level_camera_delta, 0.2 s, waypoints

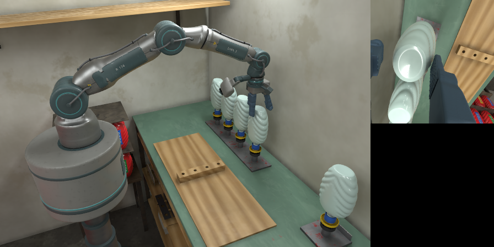R 274 582 1113, -1 100 2, -93 0 -36, 76. Base. Camera 867, -2 49 87, 100 5 0

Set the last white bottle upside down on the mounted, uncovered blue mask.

R500500500500500500500 B500500500
